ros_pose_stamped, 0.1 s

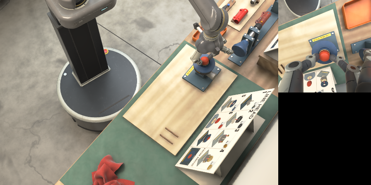R 611 339 156, 0 0 -100, 8 100 0, 30, tips 0 -28 175, 30 120 161, 0 25 177, -30 116 164. Camera 1171 -296 1477, -40 20 -89, 55 84 -5
pose: {position: {x: 0.6114, y: 0.3391, z: 0.1559}, orientation: {x: -0.040, y: -0.999, z: -0.002, w: 0.002}}
gripper: {position: 0.0302}
thumb: {thumb_x: 0.0000, thumb_y: -0.0281, thumb_z: 0.1753}
index: {index_x: 0.0303, index_y: 0.1198, index_z: 0.1610}
middle: {middle_x: 0.0000, middle_y: 0.0254, middle_z: 0.1774}
ring: {ring_x: -0.0303, ring_y: 0.1161, ring_z: 0.1643}

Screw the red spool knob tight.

pose: {position: {x: 0.6109, y: 0.3386, z: 0.1556}, orientation: {x: -0.250, y: -0.968, z: -0.002, w: 0.002}}
gripper: {position: 0.0152}
thumb: {thumb_x: 0.0000, thumb_y: -0.0065, thumb_z: 0.1670}
index: {index_x: 0.0303, index_y: 0.1119, index_z: 0.1669}
middle: {middle_x: 0.0000, middle_y: -0.0078, middle_z: 0.1632}
ring: {ring_x: -0.0303, ring_y: 0.1109, ring_z: 0.1681}
